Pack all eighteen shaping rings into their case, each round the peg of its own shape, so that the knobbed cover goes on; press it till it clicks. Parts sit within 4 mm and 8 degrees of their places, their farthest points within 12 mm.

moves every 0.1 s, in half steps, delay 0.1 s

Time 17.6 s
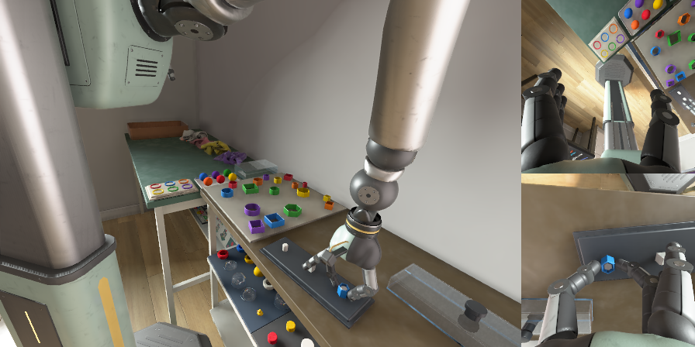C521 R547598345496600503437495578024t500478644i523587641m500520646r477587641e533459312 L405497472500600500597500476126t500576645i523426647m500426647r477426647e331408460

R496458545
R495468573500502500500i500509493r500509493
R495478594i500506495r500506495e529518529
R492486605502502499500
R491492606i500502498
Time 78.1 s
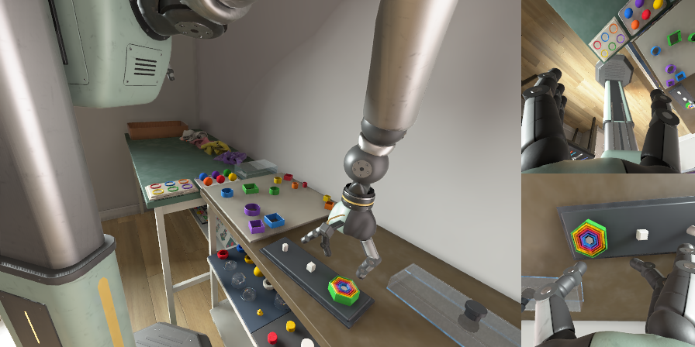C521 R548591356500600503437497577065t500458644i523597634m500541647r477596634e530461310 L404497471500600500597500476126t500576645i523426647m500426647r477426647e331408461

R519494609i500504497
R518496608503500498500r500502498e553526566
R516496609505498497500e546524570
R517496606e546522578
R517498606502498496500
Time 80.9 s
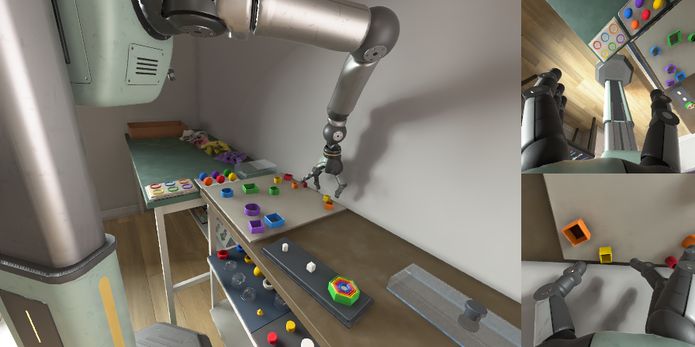C521 R567594456507599514432494573065t500458644i523603629m500541647r477602629e555474389 L405497472500600500597500476126t500576645i523426647m500426647r477426647e331408461

hold
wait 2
Rt500504501m500497500
R499498498t500507501m500493500
R499500498t500510501m500490500
Rt500512500m500488500
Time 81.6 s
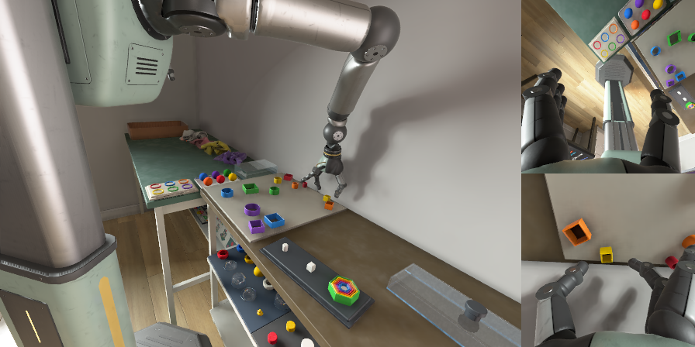C521 R568594456507599514432494573060t500460645i523603629m500538647r477602629e555474389 L405497472500600500597500476126t500576645i523426647m500426647r477426647e331408461

R497500499t500505500m500496500
R497500499t500505499i500499501m500493499r500499502
R499500498t500502500i500499500m500498500r500501500
R499500498t500505500m500495500
Rt500503499m500497499
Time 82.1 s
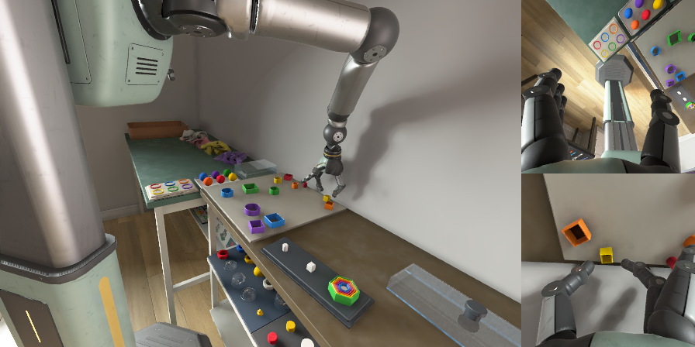C521 R568595456507599514432495573039t500470645i523601631m500527647r477602629e555474389 L405497472500600500597500476126t500576645i523426647m500426647r477426647e331408461

R499500498499500498500t500506499i500501500m500491498r500498502
Rt500502500i500504496m500499500r500500499
R498502497t500502500i500504497m500497500r500499501
R498510497t500500501i500503497m500503501r500501499
R497520499
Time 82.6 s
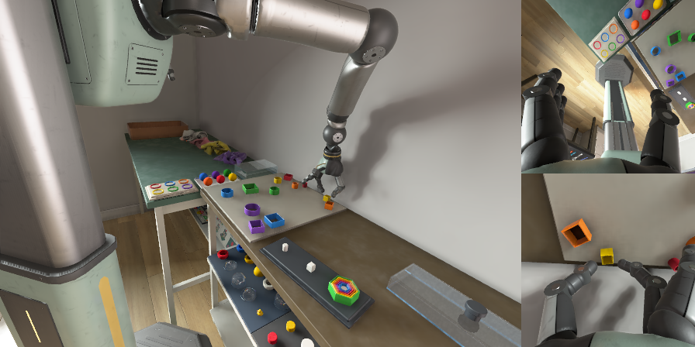C521 R568596456508599514432495573030t500474645i523601630m500522646r477600631e554475390 L405497472500600500597500476126t500576645i523426647m500426647r477426647e331408461

R497522499r500502498
R497518499
R499510498r500502498
hold
hold
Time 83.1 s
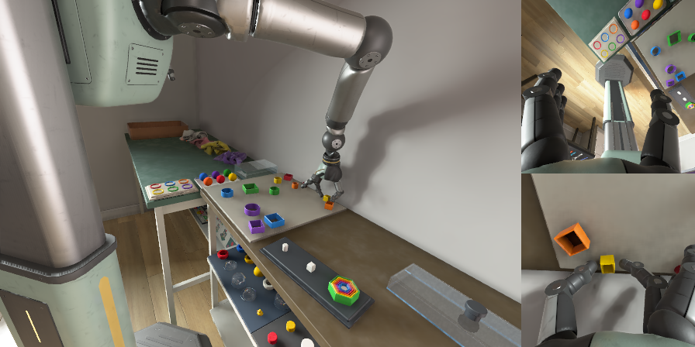C521 R568601456508599514432495573032t500474645i523602629m500524646r477601631e554477392 L405497472500600500597500476126t500576645i523426647m500426647r477426647e331408461

R496498498
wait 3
Rt500504499m500497500r500502498
Rt500506499m500493500
Rt500506500m500490500
Rt500505500m500495500
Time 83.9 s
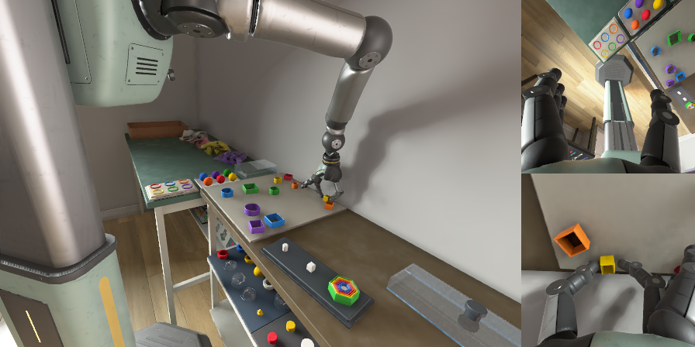C521 R568601456508599514432495573025t500478645i523602629m500520646r477600631e554477392 L405497472500600500597500476126t500576645i523426647m500426647r477426647e331408461

Rt500504500m500495500
Rm500499500
Rt500503499i500499501m500494498r500502498
Rt500505498i500496504m500489496r500499501
Rt500507497i500494505m500486494r500496504
